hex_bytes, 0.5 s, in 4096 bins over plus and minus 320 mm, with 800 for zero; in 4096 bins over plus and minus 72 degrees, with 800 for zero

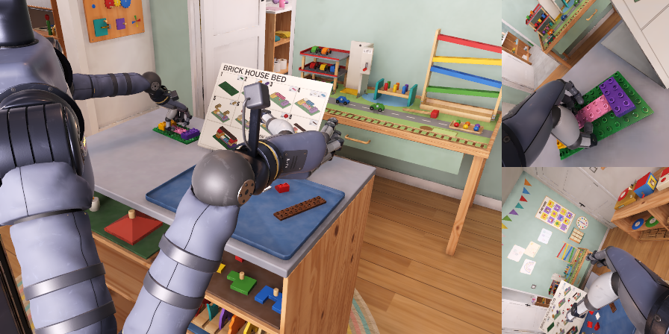R 77 248 623, 0 -3 100, 98 19 1, 96, tips 15 -12 123, 21 106 124, 4 106 125, -13 107 122, -28 104 102. L -261 627 1457, -3 100 -3, -65 -4 -76, 23, tips 16 -20 107, 17 -73 108, 6 -44 67, -10 -41 59, -22 -41 53. Base. Camera 1421, 1 47 88, 100 -2 0

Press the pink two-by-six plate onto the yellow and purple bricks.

80080080080080080000080080080080080080080080080080080080080080080081B8057CC800800800E9D8067CB7FB80682F7FE80080582280180681E803805818800800800
